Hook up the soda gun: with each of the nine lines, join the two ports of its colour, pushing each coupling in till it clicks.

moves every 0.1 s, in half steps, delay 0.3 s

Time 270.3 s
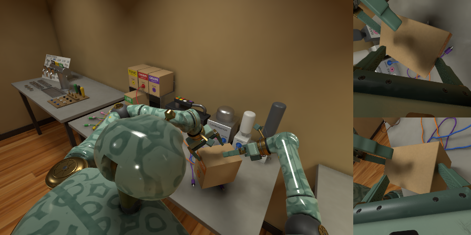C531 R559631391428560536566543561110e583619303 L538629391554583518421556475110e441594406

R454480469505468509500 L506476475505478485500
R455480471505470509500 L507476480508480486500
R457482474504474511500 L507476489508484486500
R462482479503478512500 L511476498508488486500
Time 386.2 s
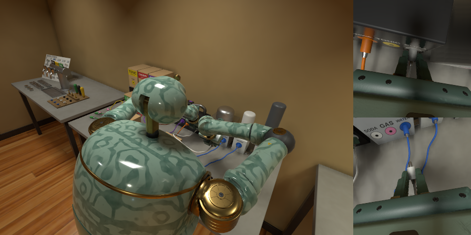C531 R552654433533584543579501439016e586590361 L541669494533584543579500439028e457597459

hold
L498496497
L496490493
L490480487e491478501
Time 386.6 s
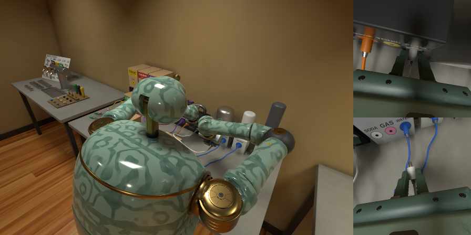C531 R552654433533584543579501439016e586590361 L541669494533584543579500439028e456597459

L483468480498500501500
L475456470495500503500
L468448458492500507500
L474444455494502506500
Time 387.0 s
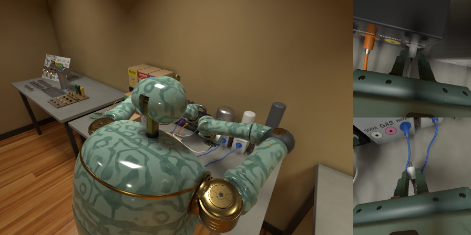C531 R552654433533584543579501439016e586590361 L540666492533584543579500439028e455594459

L485440460497508502500
L510438473502516499495
L538434489511526491500
R498500504 L563432504518532480496e499494498
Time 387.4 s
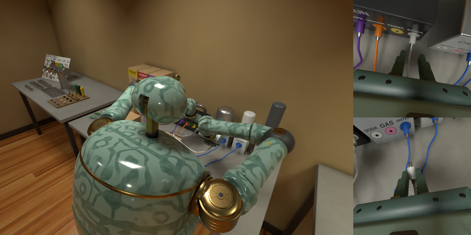C531 R552654433533584543579501439016e586590361 L534655483531586539578500437028e449586460

R495502515502500503500 L579428516521536473500e504502500
R488506530508500509500 L586428519524540470495
R483510550514498515500 L590430519522540466500
R478512569517498520500 L590426519520540463496
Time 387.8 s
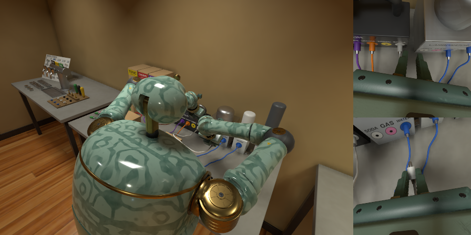C531 R552654434533584543579501439016e585590362 L544640482548579539564500423019e447582459

R473516581520498525500 L587426514517540462500
R474522583519498524500 L584434513514538464500
R482528576516500519500 L578446514510532466500
R492532565513500513500 L564464513506526471500
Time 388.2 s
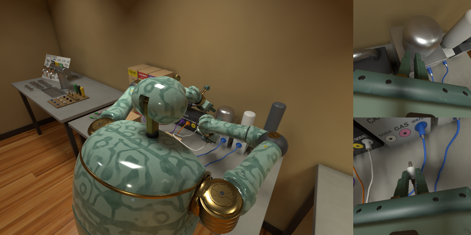C531 R548656447522583551578517440016e584596365 L563625486575558531538500408010e450586460

R502534555 L547486509504518479500
R507534543504500502500 L531504505504510486503
R506532534 L516510500
R507524524 L504514500501500497495
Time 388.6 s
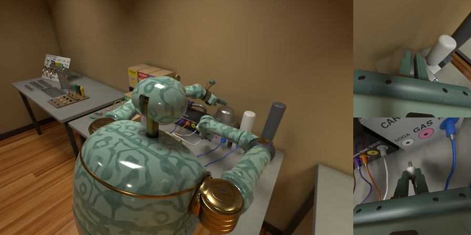C531 R545663462511580559575532442016e580607370 L579615488591538515516500401010e459597459

R505514516 L502516499
R502508508 L500514500
L499510498
L499506498
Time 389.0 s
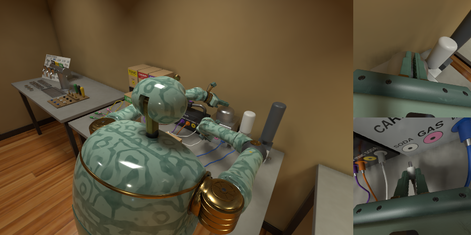C531 R547669469511579560574533442016e575613373 L582617489593534512513500401006e463604457

hold
hold
hold
L499504498
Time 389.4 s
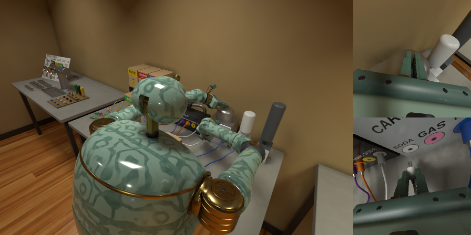C531 R547670470511579560574533442016e574614374 L582619489593534512513500401006e463605457

L499510498
L499514498
hold
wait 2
R512500505501498502500 L500516500
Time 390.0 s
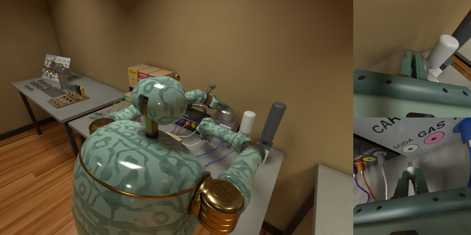C531 R547670470511579560574533442016e574614374 L582619488594532513513500401006e463606457

R522500510 L500520500
R522500513 L501524502
R515498514 L499528503
R511498514 L498532501
R511500514e492494507 L500534500
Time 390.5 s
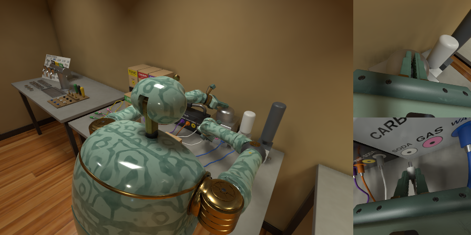C531 R549670471510579561575534443016e575614373 L582619488594532513513500401006e463606457

R511502514 L503536501
R511502514 L502538503
L502540503
hold
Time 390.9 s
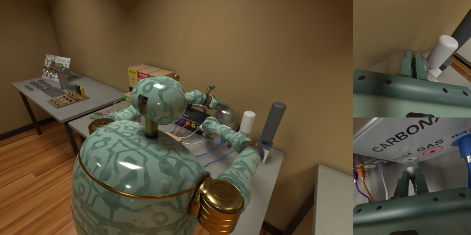C531 R552670474510579561575534443016e573614374 L581619488595530513513500401006e462607457

hold
R508500509
R511500514
R513500518
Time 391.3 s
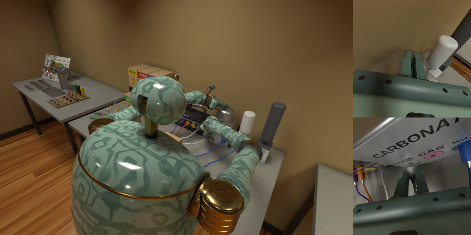C531 R553670475510579561575534443016e572614375 L582619488595529513513500401006e462607457

R514500520
R518502522 L502540503
R520502525
L502542508
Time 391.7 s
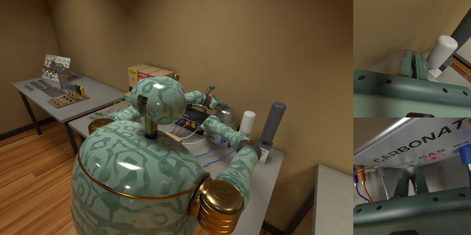C531 R554670476510580560575534443016e571614375 L582619488595529513513500401006e462608457

L503544505
R514500515
L503544505
hold
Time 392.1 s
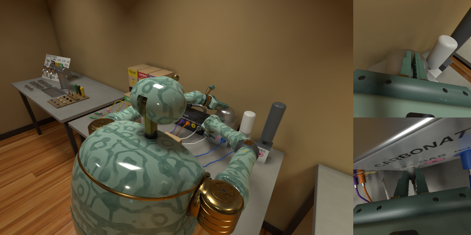C531 R554670477509580559575534443016e570615376 L581619488595529513513500401006e462608457

hold
R507500508
R502500499
R499500498
R499500498
hold
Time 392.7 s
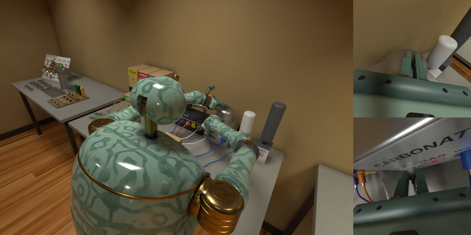C531 R554670477509580560575534443016e570615376 L581619488595529513513500401006e462608457

L501542502
hold
hold
R501502502500500500500
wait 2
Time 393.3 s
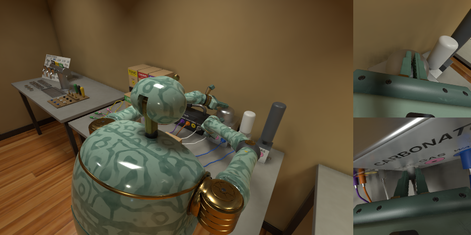C531 R554670477510579561575534443016e571615376 L582619488595529513513500401006e462608457

hold
R502504503
hold
hold
hold
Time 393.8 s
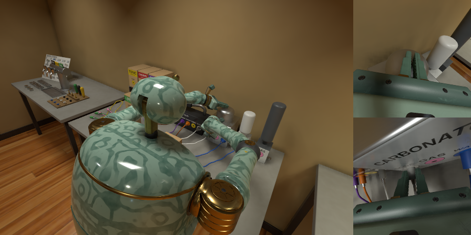C531 R554670477511578561575534443016e571615376 L581619488595529513513500401006e462608457

R501502502500500500512
R500502500498500501500
R500502500
R500502500
hold
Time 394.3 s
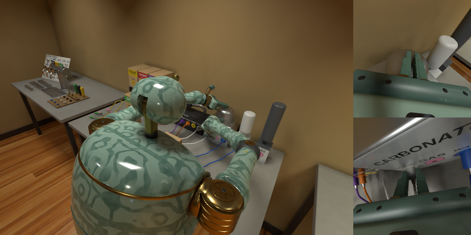C531 R554670477511578561575534443028e571615376 L581619488595529513513500401006e462608457

hold
R504502502 L502540503
R502498496 L502534503
R499490491499500503500 L499524503
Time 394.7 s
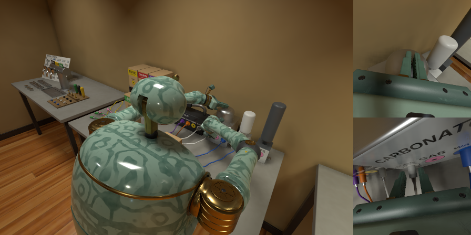C531 R554669477510579561575534443028e571615376 L581619488595529513513500401006e462608457

R498476480 L496506500
R492462467497498502500 L491488496498502513500
R485450451491496505500 L477474488496504514500
R478442436488494507500 L459470478498506515500
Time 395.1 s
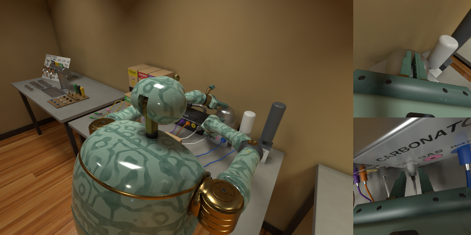C531 R554668475510579561574535443028e573614375 L581619488594531513513500401006e462607457

R482442427485490506500 L439492464497508523500
R494444420481484504500 L425512456497510530500e439460515
R514450413478480499500 L418526451497512534500e440464512
R529454408476476495500 L410530446498514536500e441468510
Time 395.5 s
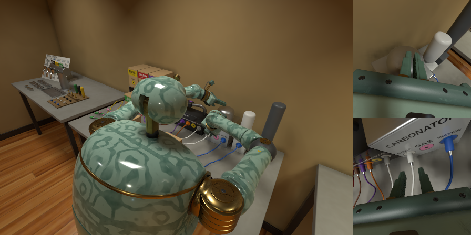C531 R550656463505583556575534444028e580607369 L575615485591541509510500400006e457601459

R540458407476472491500 L407532446498516536500e446474507
R549458406478470487500 L406532447496516537500e448474503
R552460407480470486500 L406532447499514538500
R549462410480472486500 L406532447501514537500
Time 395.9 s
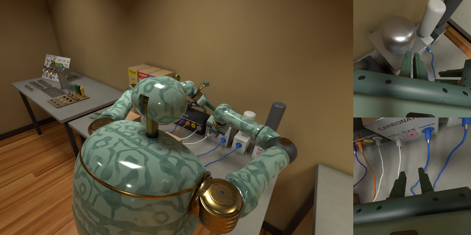C531 R555646445499590543584524452028e589598359 L556620475578562501501500400006e444593462

R545464420482476485500 L406530447501516537500
R537470434485480486500 L409528449500516535500
R527478451489484490500 L418526456500514532500
R517488469492490495500 L433520465502510527500e480476493
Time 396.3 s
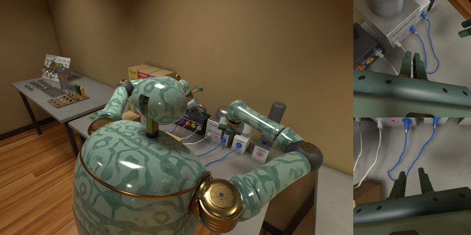C531 R565637425501595531595509469028e596590344 L536627464559581495491500400006e433588463

R508494486 L452514475502508520500e485482495
L471508482501504513500
R500500500 L486504492500502507500
hold
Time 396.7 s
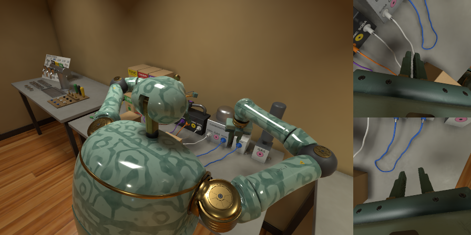C531 R571633416504597525598501478028e599587337 L519632455540591492483499401006e426583461

hold
hold
B500501500
B499505500
B499510500
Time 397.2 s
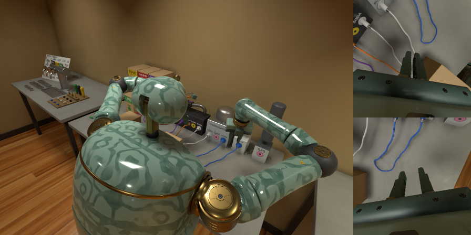C531 R571633416504597525598501478028e599587336 L517633454536593492481498402006e425582461

B499514500
B498519500
B497523499
L497500499 B497527499
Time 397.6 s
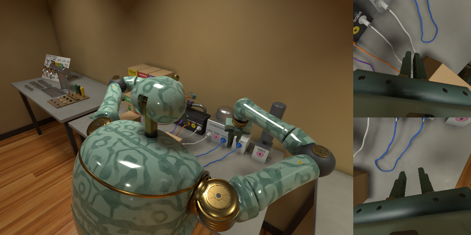C531 R569633417504597525598501478028e597587337 L515633455536593492481498402006e423582462

B497532500
B496536500
B495540499
B495544499
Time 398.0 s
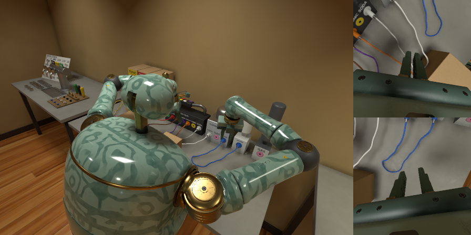C531 R561633422504597525598501478028e588587342 L507633460536593492481498402006e415582467

B495548499
B495550500
B495553500
B494555499
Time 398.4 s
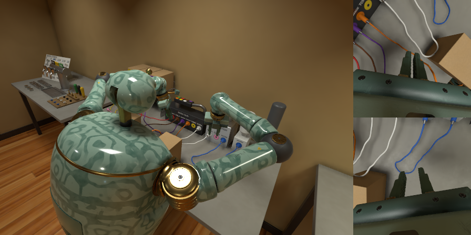C531 R546633431504597525598501478028e573587351 L492633469536593492481498402006e400582477

B493557499
B493559499
B494562499
B494563499
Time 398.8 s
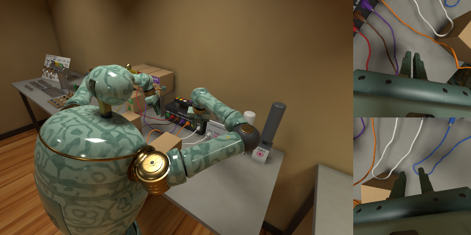C531 R526633443505597525598501478028e553587363 L472633481536593491481498402006e380582489

B493563499
B493563499
B493564499
B493563500
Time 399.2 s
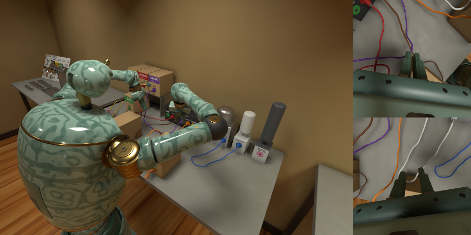C531 R503633457505597525597501478028e530587377 L449633495536593491481498402006e358582503

B493563500
B493563499
B494561499
B494559499
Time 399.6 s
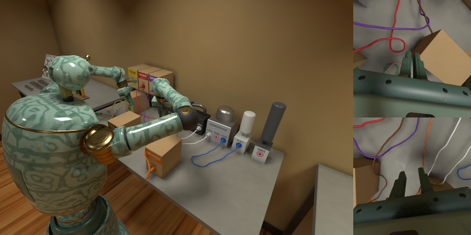C531 R479633471505597525597501477028e506587392 L425633510536593491480498402006e334582518

B494557499
B494556499
B494553500
B494550500
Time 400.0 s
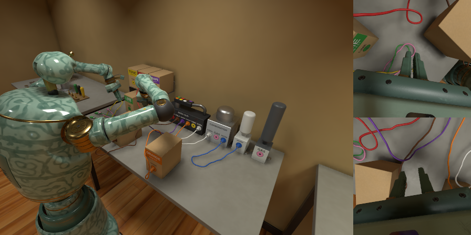C531 R456633485505597525597501477028e483587406 L403633524536593491480498402006e311582532

B495546499
B496543499
B496540499
B496536500
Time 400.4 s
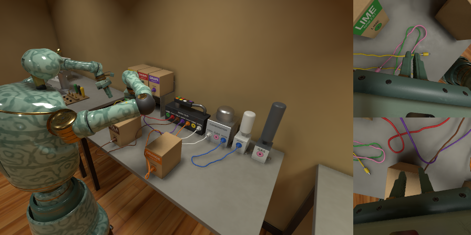C531 R436633498505597525597501477028e463587418 L383633536536593491480498402006e291582545

B496532500
B497527500
B498523499
B498519499
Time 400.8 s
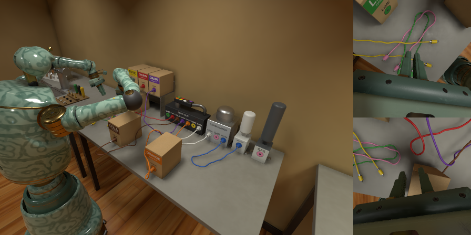C531 R421633507505597525597501477028e448587427 L368633546536593491480498402006e276582555

B498513500
B499509500
hold
hold
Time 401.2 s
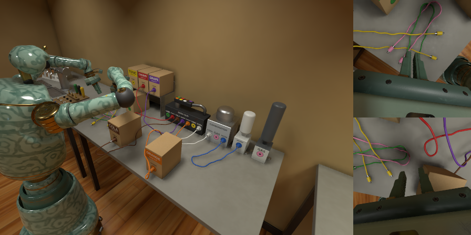C531 R412633513505597524597501477028e439587432 L359633551536593491480498402006e268582560

hold
hold
hold
hold
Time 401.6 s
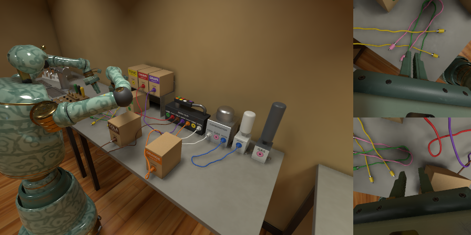C531 R411633514505597525597501477028e437587434 L357633552536593491480498402006e266582561

hold
R499508503497498499492 L503508498500500500512
R499520510494498501500 L507522496
R502540520489496502500 L514542496501500502500
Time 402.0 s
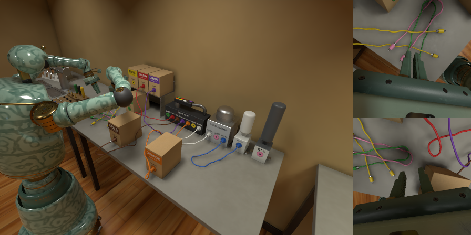C531 R411633514505597525597501477028e437587434 L357633552536593491480498402006e266582561

R502556527485494502500 L520558495502500503500
R502566527485494502500 L524568493502502503500
R502572522487496501500 L524574493502502503500
R502574515491498501500 L525576492502500503500
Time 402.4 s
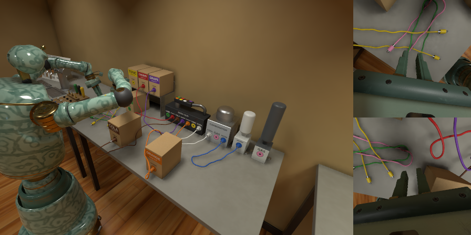C531 R411639517503598519598501479020e436589438 L360640552535593491479499402018e268585562

R501576506496498500500 L525578492502500503500
R501570502 L524572493504500502500
R502562499500500500500 L521562492e536524497
R500546500 L516542495501500502500e524516497
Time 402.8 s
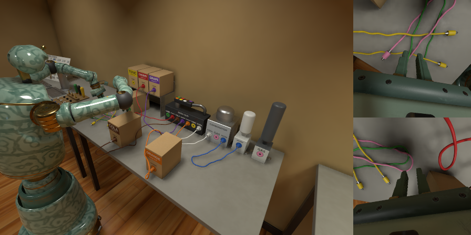C531 R411656521502600509598500482020e434597446 L366657550532594492479499402018e277592563

R500528500 L508526498e515514498
R499512498 L503512498
hold
hold
